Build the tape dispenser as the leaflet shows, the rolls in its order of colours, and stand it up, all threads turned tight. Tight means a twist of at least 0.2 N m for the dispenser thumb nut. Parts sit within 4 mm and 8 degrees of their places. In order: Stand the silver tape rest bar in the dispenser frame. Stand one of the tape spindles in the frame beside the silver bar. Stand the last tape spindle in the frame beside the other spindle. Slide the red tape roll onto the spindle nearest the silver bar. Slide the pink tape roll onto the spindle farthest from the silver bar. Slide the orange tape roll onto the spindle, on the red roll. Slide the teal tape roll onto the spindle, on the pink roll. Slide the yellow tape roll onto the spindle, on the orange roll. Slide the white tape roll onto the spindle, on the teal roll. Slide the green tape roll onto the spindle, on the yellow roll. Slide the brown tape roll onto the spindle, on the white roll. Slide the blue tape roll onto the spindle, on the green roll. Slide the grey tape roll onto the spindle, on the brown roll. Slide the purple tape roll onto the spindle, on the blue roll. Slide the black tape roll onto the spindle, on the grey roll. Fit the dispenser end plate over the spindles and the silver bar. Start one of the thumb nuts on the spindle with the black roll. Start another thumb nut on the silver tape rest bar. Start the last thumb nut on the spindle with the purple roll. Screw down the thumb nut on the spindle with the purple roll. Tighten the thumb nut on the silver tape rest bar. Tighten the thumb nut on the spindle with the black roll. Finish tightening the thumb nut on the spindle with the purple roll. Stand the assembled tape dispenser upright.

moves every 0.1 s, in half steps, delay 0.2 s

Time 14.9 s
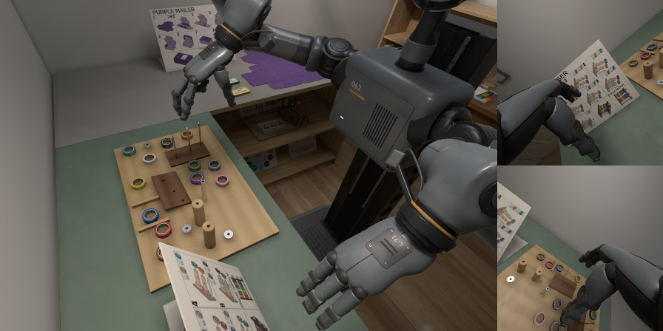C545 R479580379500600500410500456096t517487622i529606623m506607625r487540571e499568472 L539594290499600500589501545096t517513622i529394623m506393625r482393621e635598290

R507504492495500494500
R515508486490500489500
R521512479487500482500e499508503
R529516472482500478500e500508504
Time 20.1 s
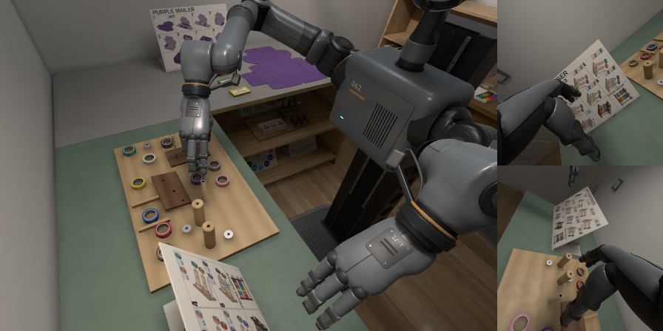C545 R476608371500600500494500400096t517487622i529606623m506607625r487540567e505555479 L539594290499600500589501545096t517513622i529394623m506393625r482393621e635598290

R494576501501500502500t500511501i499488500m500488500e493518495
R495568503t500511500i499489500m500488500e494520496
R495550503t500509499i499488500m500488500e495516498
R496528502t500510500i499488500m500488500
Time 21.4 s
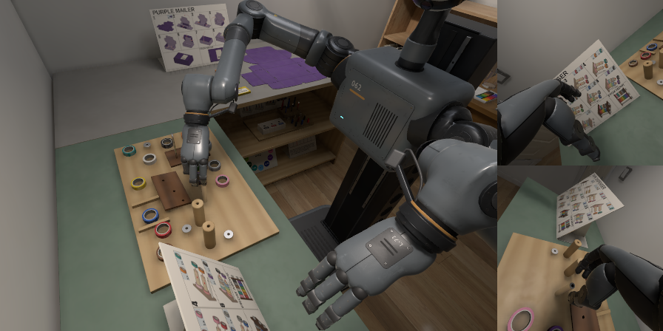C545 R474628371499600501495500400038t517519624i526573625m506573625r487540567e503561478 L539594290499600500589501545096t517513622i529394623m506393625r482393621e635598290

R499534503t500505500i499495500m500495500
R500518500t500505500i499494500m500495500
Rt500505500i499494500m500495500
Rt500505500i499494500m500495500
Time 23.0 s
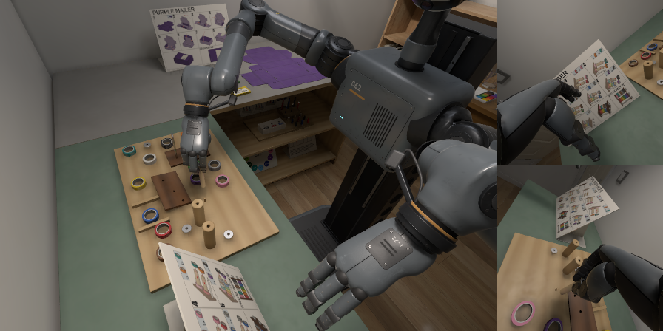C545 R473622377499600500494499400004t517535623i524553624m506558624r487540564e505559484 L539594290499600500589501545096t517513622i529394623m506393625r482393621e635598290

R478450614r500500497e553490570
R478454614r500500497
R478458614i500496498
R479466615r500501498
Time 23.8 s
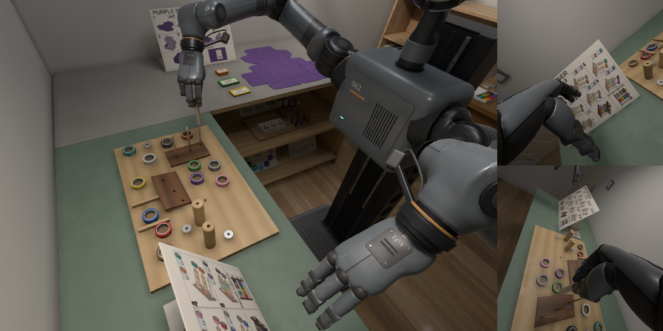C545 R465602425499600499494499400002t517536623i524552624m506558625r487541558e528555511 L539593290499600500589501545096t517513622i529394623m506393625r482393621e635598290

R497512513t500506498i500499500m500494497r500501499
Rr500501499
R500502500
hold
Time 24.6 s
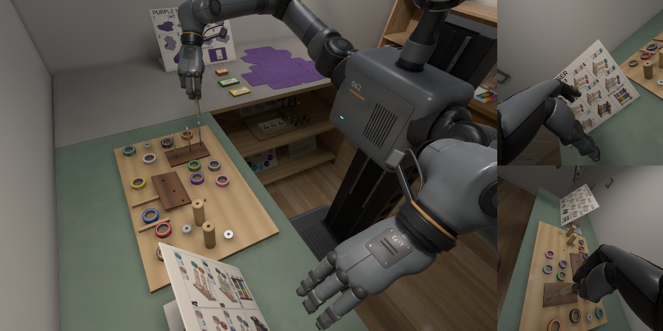C545 R463603434499600500493500400003t517535623i524552624m506558624r486543556e531555513 L539593290499600500589501545096t517513622i529394623m506393625r482393621e635598290

R502516499
R500514500
R500516500
R500516500
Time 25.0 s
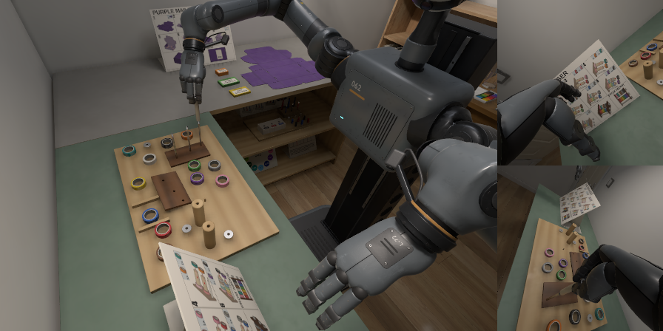C545 R463607433496600499493498400003t517535623i524552624m506558624r486543556e532556514 L539593290499600500589501545096t517513622i529394623m506393625r482393621e635598290

R500512500
R503506501
R503502501
R500500500
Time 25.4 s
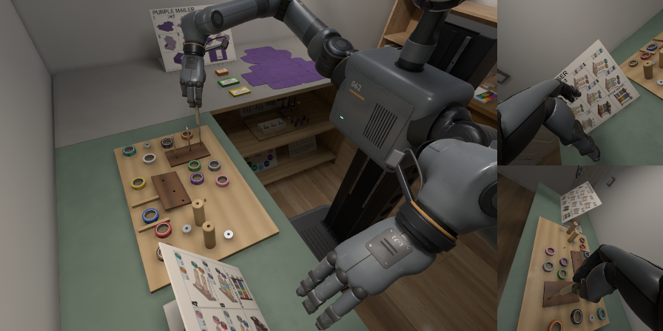C545 R463610433496600499493498400003t517535623i524552624m506558624r486543556e531556514 L539593290499600500589501545096t517513622i529394623m506393625r482393621e635598290

hold
R500504500
R500530500
R500558500
R500578500
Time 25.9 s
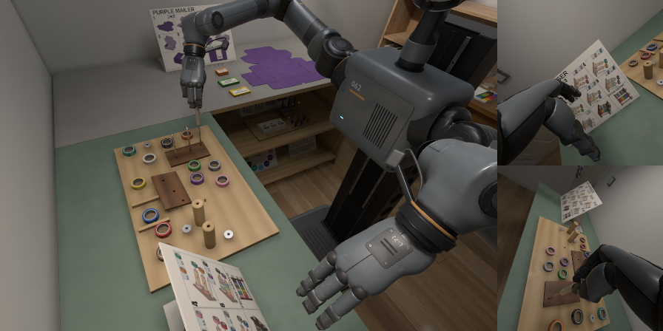C545 R463612433496600499493498400003t517535623i524552624m506558624r486543556e532556514 L539593290499600500589501545096t517513622i529394623m506393625r482393621e635598290

R498586501
R500580500
R500562500
R500534500
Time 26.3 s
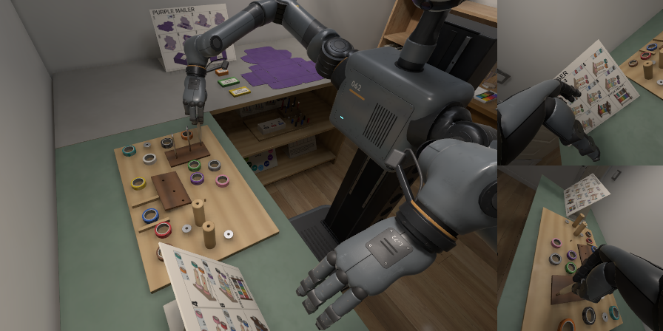C545 R463629433497600499493498400003t517535623i524552624m506558624r486543556e529558513 L539593290499600500589501545096t517513622i529394623m506393625r482393621e635598290

hold
hold
hold
R500500500
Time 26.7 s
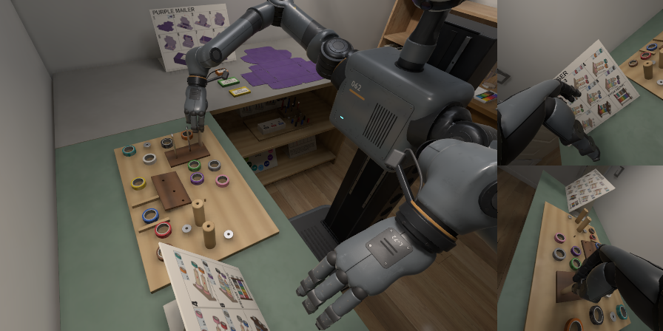C545 R463635433496600499494498400003t517535623i524552624m506557624r486543556e528560513 L539593290499600500589501545096t517513622i529394623m506393625r482393621e635598290

Rt500503499i500499500m500497499
R500502500t500501500i500499500m500499500
Rt500499500i500501500m500501500
Rt500498500i500502500m500502500
R500500500t500498500i500503500m500503500
R500498500t500497500i500504500m500503500
R500484500t500492500i501514500m500508500r500499504
R501464497t500487500i502517500m500513500r500499505
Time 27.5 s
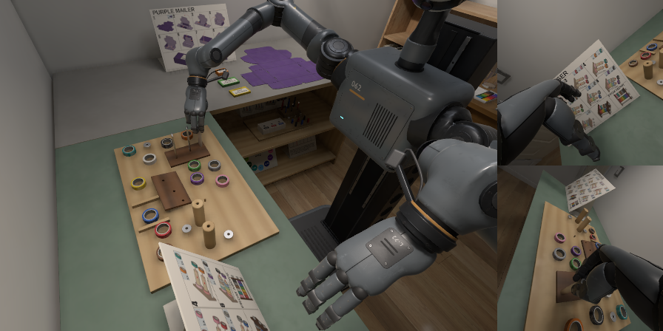C545 R463636433496600499494498400008t517533623i524554624m506560625r486543556e528560513 L539593290499600500589501545096t517513622i529394623m506393625r482393621e635598290

R504440489t500483500i502520500m500516500r500500506
R505416478i501515500m500513500r500499506
R506412454t500493500e491482487
R510428426501500497500r500499504
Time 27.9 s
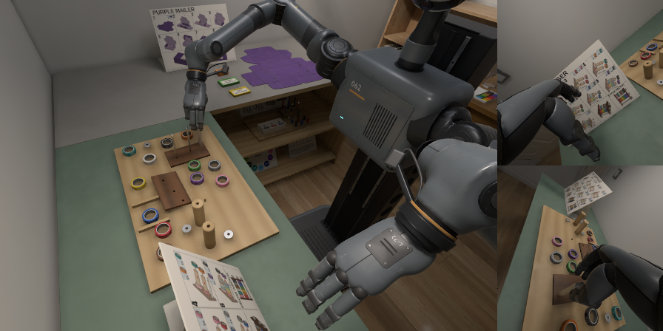C545 R463628432496600499494498400035t517520624i526571624m506573625r487542561e529559513 L539593290499600500589501545096t517513622i529394623m506393625r482393621e635598290

R512456403
R511488392
R512510389500500500500
R515524390500500500500
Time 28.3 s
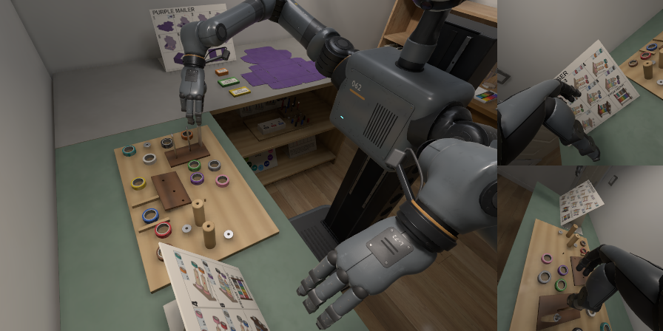C545 R465613417497600499493499400050t517513624i527580624m506580625r487541566e524556508 L539593290499600500589501545096t517513622i529394623m506393625r482393621e635598290

R516530392500500500500e448504432
R516536392e453504427
R513536391
R512538394500500500500
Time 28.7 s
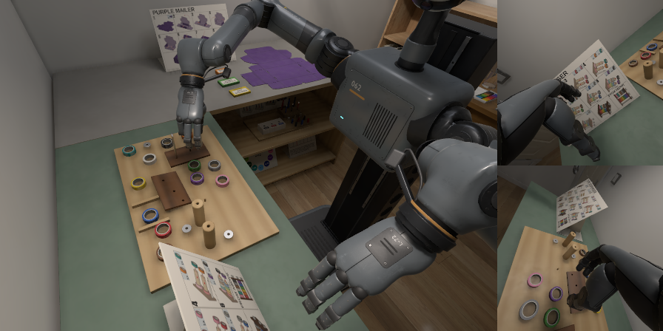C545 R468617393498600500494500400050t517513624i527580624m506580625r487541567e511557494 L539593290499600500589501545096t517513622i529394623m506393625r482393621e635598290

R515536395
R514530393e473512409
R512522407498500501500e482508418
R509512428e489506438
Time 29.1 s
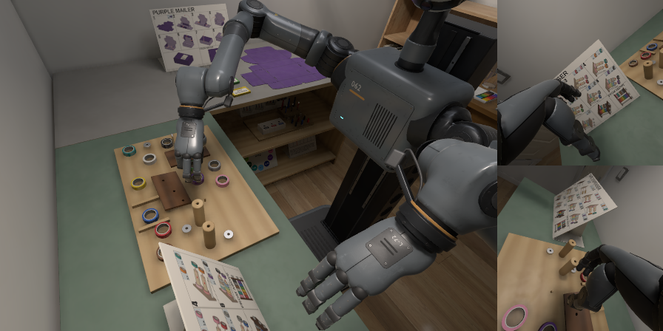C545 R471624369499600501494501400050t517513624i527580624m506580625r487541567e502560476 L539593290499600500589501545096t517513622i529394623m506393625r482393621e635598290

R506506457
R501502484
hold
hold
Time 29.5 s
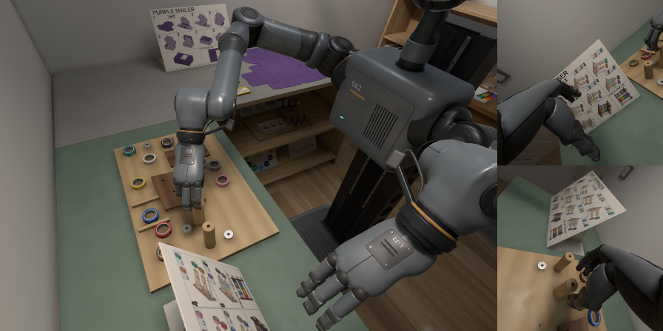C545 R473628353499600501494501400050t517513624i527580624m506580625r487541567e499562461 L539594290499600500589501545096t517513622i529394623m506393625r482393621e635598290

hold
R498524501t500506500i500495500m500495500
R499546503
R499548503t500506500i500495500m500495500
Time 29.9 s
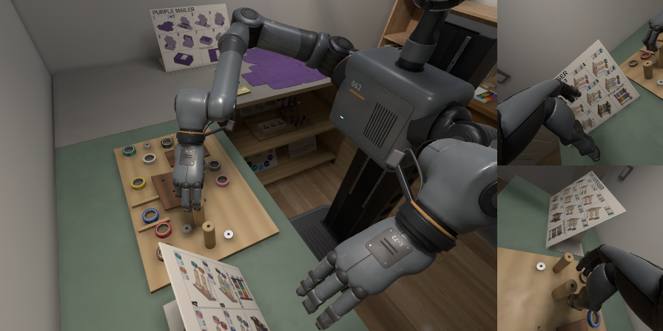C545 R473628352499600500494500400050t517513624i527580624m506580625r487541567e499562461 L539593290499600500589501545096t517513622i529394623m506393625r482393621e635598290

R498534501t500504500i500496500m500495500
R500518500t500504500i500496500m500495500
Rt500504500i500496500m500495500
Rt500504500i500496500m500495500
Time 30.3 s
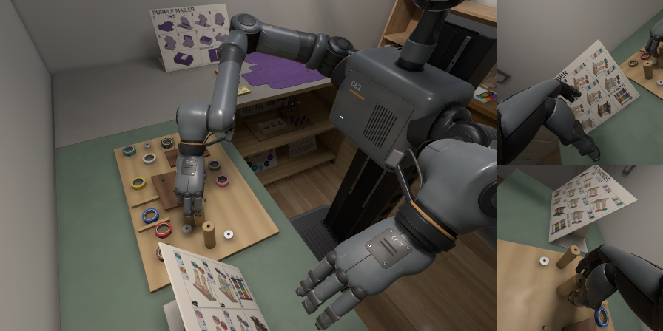C545 R473637353499600500494500400038t517520624i526574624m506574625r487541567e498566460 L539594290499600500589501545096t517513622i529394623m506393625r482393621e635598290

Rt500504500i500496500m500495500
Rt500504500i500496500m500495500
R500500500t500504500i500496500m500495500
Rt499500500i500496500m500499500
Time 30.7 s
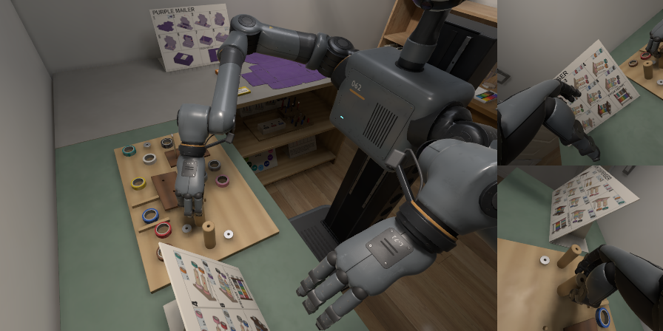C545 R473637353499600500494500400028t517524624i526569624m506568625r487541567e498566460 L539593290499600500589501545096t517513622i529394623m506393625r482393621e635598290

R500496500t500503499i500499500m500498499
R500476500t501509498i500498499m500497498r500500498
R500450504t502514497i500497499m500495498r500500497e504478509
R495426522t501512497i500495499e509466527
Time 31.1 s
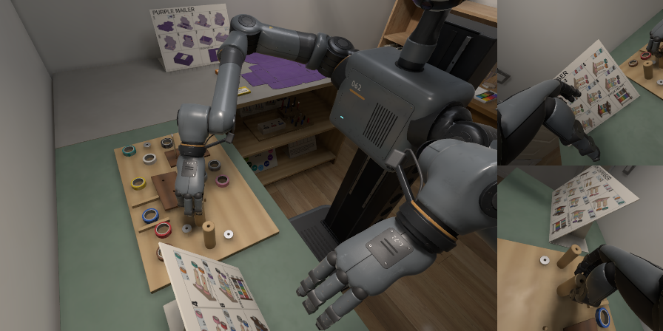C545 R473637353499600500494500400025t516524624i525566625m506565625r487541567e498566460 L539594290499600500589501545096t517513622i529394623m506393625r482393621e635598290

R489416546t501512497i500494499m500494498r500500497e513464545
R481424574499500498500r500500497e518472567
R475442597t501510498m500493498e523482582
R471452608r500500497e528486584
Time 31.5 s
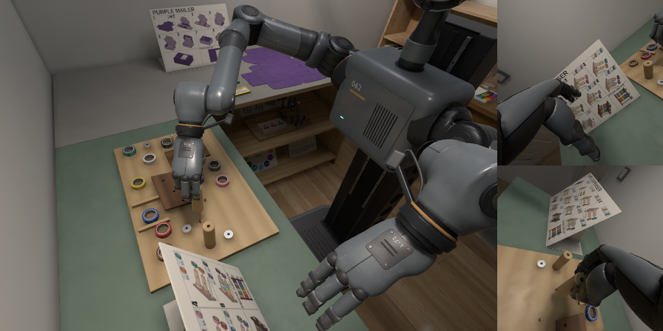C545 R472623357498600500494500400022t517528623i525567625m506565625r487541564e500560466 L539594290499600500589501545096t517513622i529394623m506393625r482393621e635598290

R471458613e532492582
R471460613e536492576
R471462613t501512497m500495498r500501497e538492568
R469466613e540496563
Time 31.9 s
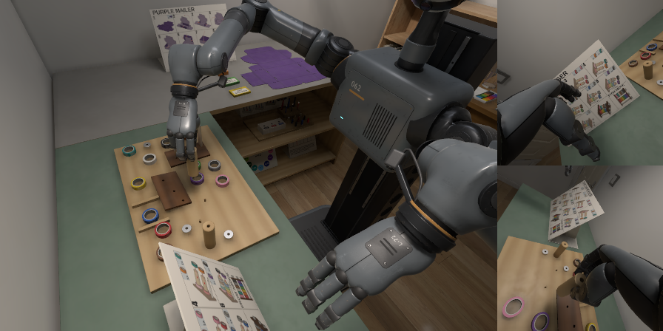C545 R466611380499600499493499400022t517527624i525567625m506564625r487541560e506557484 L539593290499600500589501545096t517513622i529394623m506393625r482393621e635598290

R469470613e539498556
R467476614e538498550
R470482611m500494498r500501499
R476494590
